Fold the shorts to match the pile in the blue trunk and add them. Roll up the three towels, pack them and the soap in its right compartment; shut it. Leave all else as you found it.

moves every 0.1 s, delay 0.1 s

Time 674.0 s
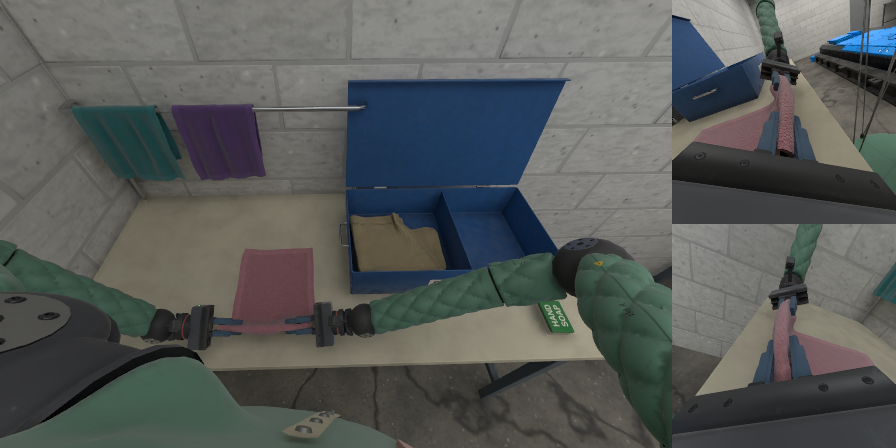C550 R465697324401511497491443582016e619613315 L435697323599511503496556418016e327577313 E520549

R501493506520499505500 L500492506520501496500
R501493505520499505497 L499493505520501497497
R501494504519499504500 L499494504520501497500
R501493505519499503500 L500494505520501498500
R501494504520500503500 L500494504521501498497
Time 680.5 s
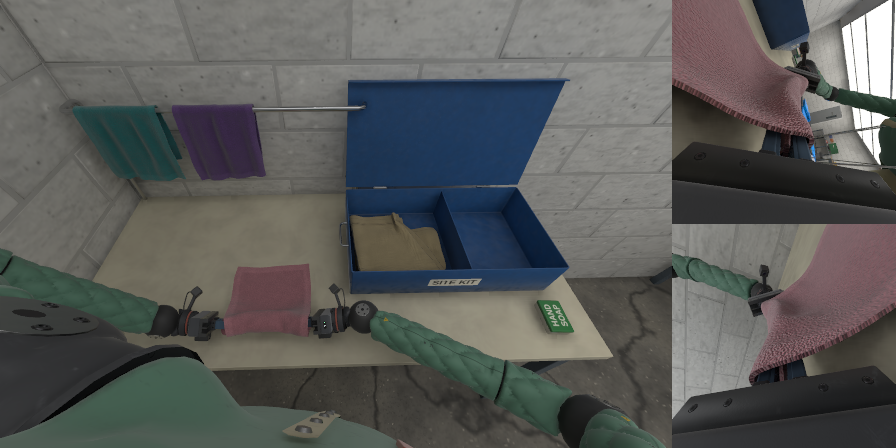C550 R465702327402517497512580559009e621662260 L435702326598517503516420441010e325580308 E520549

R501510490518496493500 L500510491517505508500
R502509491518495493500e505489516 L500509491517505509500e501499502
R502509491516495493500e504489517 L500508491516504509500
R502505494511497495500 L501505494511503506500
R501502497
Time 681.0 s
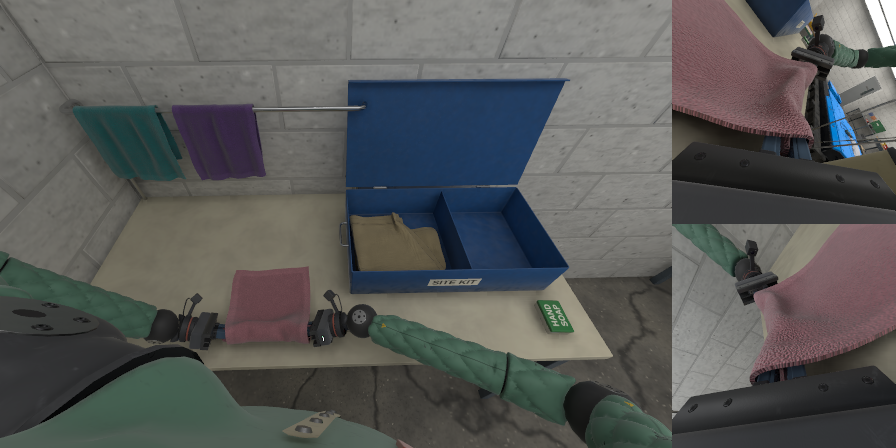C550 R466708323405530497515555582009e625658266 L434708322595531503520445419009e325579308 E520549

hold
hold
hold
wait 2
L499500501501500500504
L499501502501500500517
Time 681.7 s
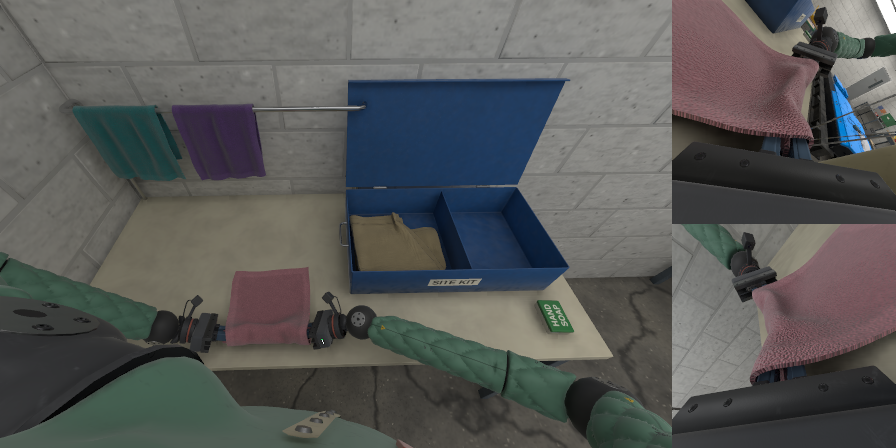C550 R466708323405532497515552584009e625657266 L434708322594533503520448417009e325579307 E520549

L499501503
L499500503
L493499502
L486496499
R500498498501500500500 L481495498
